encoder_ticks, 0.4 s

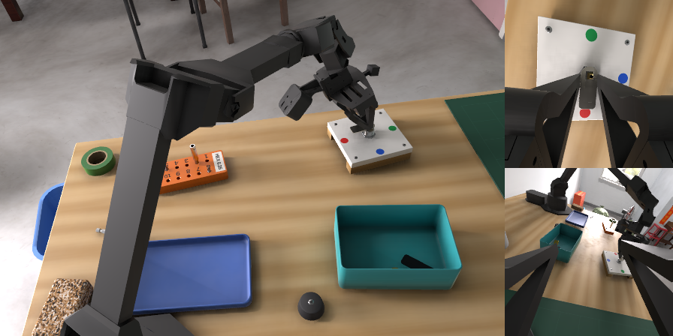R joints 26 -8 133 94 63 36, 289 -155 1016, -3 98 -22, 93 10 35, 66. L joints 37 38 68 24 66 132, 457 75 857, -9 -39 -92, -96 -20 18, 17. Camera -118 275 1397, 68 1 -73, -8 -99 -9
2348,1954,3567,3116,2760,2455,66,2471,2484,2819,2318,2795,3555,17

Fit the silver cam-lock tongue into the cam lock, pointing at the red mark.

2348,1954,3567,3116,2760,2455,66,2472,2477,2832,2318,2791,3555,7
